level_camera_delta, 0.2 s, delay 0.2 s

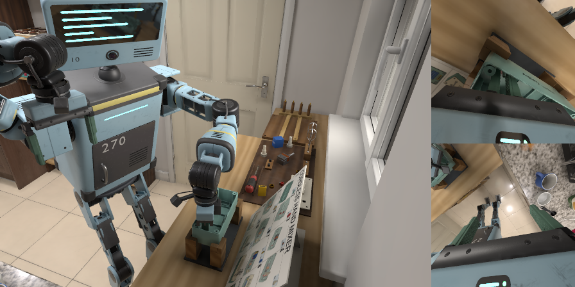R -329 343 563, 0 100 0, -65 0 -76, 110. L -19 674 635, 0 100 0, 0 0 100, 12. Base. Camera 760, 1 50 87, 100 -2 0

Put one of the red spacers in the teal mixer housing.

R500500499 L500495500501500500515 B500500500
